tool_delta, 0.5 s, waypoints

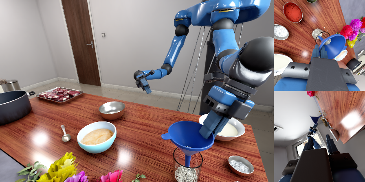R 43 295 777, 21 6 -98, 36 92 13, 45. L 177 261 316, -42 90 -4, -90 -43 -12, 8. Camera 422, -2 37 93, 100 6 0

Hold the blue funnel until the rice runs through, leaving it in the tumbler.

R500499500 L504505499501499500492
